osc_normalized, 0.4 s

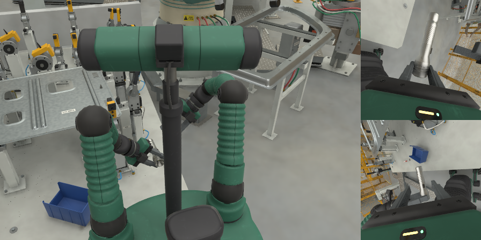R 477 -112 585, 0 70 -71, 0 -71 -70, 65. L 388 -37 510, 13 -70 -71, 7 -70 71, 41. Base. Camera -567 180 1442, 76 -25 -59, -31 -95 0

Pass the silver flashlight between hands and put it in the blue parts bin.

[0.000, -0.005, 0.000, 0.000, 0.000, 0.000, -0.19, 0.000, -0.005, 0.000, 0.000, 0.000, 0.000, 0.42, 0.002, 0.092, -0.021]
